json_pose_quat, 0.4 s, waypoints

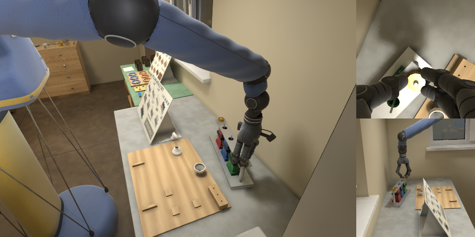R 893 -554 896, 0 -1 -100, -91 -42 1, 19, tips 0 -24 176, 15 17 177, -15 19 177. Base. Camera 462 -1010 1471, 27 79 -54, 94 -34 -4
{"arm": {"position": [0.893, -0.554, 0.896], "rotation": [0.004, 0.842, -0.540, 0.001], "gripper": 0.019, "thumb": [0.000, -0.024, 0.176], "index": [0.015, 0.017, 0.177], "middle": [-0.015, 0.019, 0.177]}, "base": [0.000, 0.000, 0.000]}

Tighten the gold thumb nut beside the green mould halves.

{"arm": {"position": [0.892, -0.553, 0.896], "rotation": [0.004, 0.536, -0.844, 0.001], "gripper": 0.004, "thumb": [0.000, -0.004, 0.168], "index": [0.015, 0.000, 0.171], "middle": [-0.015, 0.003, 0.172]}}
